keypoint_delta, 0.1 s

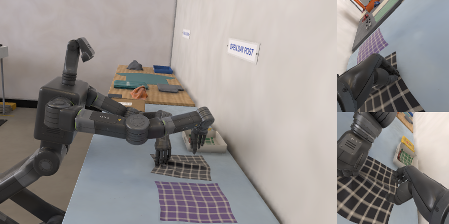R 179 572 1383, 0 100 0, 0 0 100, 46, tips 15 16 124, 21 78 125, 4 77 125, -13 78 122, -28 80 109. L 13 658 1388, 0 100 0, -7 0 100, 0, tips 15 -37 126, 21 -52 126, 3 -48 126, -13 -47 122, -28 -49 109. Base. Camera 674, 3 28 96, 100 -10 0

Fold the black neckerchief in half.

R499502501499501499498501499t500500500i500500500m500500500r500500500l500500500 L496501500499500505500500496t501485495i500507498m501503499r500499500l500500500
